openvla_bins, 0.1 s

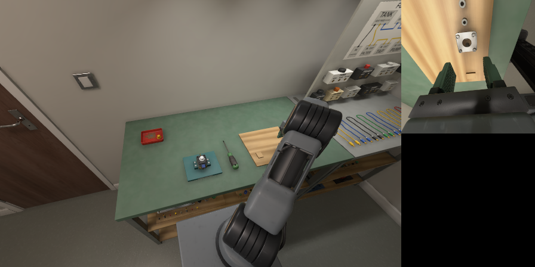R 442 33 798, 0 69 73, 32 69 -65, 56. Base. Head -15 47. Camera 715, 0 -68 -73

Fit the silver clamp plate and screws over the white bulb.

130 133 133 128 130 130 151 128 128 128 128 128
